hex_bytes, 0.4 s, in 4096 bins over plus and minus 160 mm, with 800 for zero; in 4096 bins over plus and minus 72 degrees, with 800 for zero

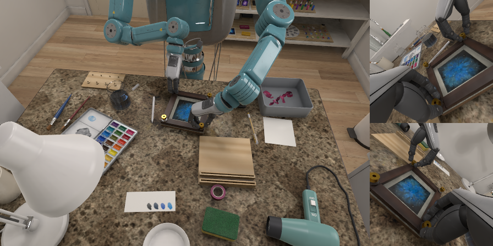R -39 624 649, 0 100 0, -26 0 -97, 11, tips 15 32 125, 24 60 126, 6 58 125. L 58 623 467, 0 100 1, 100 0 -10, 11, tips 15 -32 125, 25 -57 125, 6 -58 126. Base. Camera 672, 0 80 60, 100 0 0

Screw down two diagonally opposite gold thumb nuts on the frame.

7EE8088037FB7FE516C3E8037987FA80284C8028008698037F98098087F17FE503C2F7FF86180380278D7FF7FE796802800800800
